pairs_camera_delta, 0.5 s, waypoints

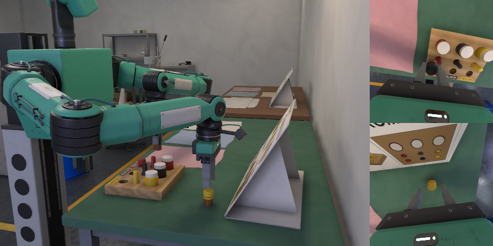R 69 161 981, 2 97 22, -28 22 -94, 50. L -98 60 1238, 2 97 22, -29 22 -93, 26. Base. Camera 1250, -2 -98 -22

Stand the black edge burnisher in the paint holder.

R: position x=+0 y=+0 z=-1 | L: position x=-73 y=+34 z=-71 rotation rx=-0.1 ry=+0.0 rz=+0.2 grip=-5 | base forward=+0 left=+0 turn_left=+0.0
